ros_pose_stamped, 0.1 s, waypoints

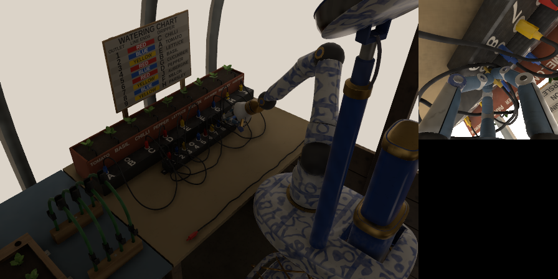R 589 -177 58, 75 9 -66, 64 13 75, 2, tips 0 2 139, 10 8 146, -11 4 146. Base. Camera -322 887 1037, 55 -57 -62, -73 -69 -1
pose: {position: {x: 0.5887, y: -0.1767, z: 0.0578}, orientation: {x: 0.585, y: 0.697, z: 0.303, w: 0.283}}
gripper: {position: 0.0018}
thumb: {thumb_x: 0.0000, thumb_y: 0.0020, thumb_z: 0.1390}
index: {index_x: 0.0104, index_y: 0.0075, index_z: 0.1455}
middle: {middle_x: -0.0110, middle_y: 0.0044, middle_z: 0.1459}
base: {forward: 0.0000, left: 0.0000, turn_left: 0.000}

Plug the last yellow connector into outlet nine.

pose: {position: {x: 0.5887, y: -0.1758, z: 0.0526}, orientation: {x: 0.588, y: 0.696, z: 0.305, w: 0.276}}
gripper: {position: 0.0137}
thumb: {thumb_x: 0.0000, thumb_y: 0.0095, thumb_z: 0.1340}
index: {index_x: -0.0146, index_y: -0.0086, index_z: 0.1264}
middle: {middle_x: 0.0160, middle_y: -0.0089, middle_z: 0.1259}
base: {forward: 0.0002, left: 0.0000, turn_left: 0.000}
